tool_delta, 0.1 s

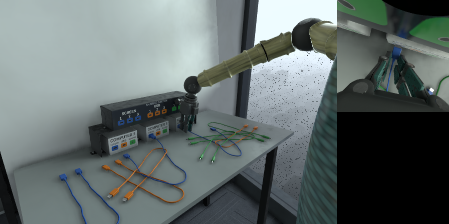R 84 396 986, -12 98 14, 76 0 65, 18. Camera 430, -1 30 95, 100 2 0

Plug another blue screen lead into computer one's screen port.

R506500498500501500482
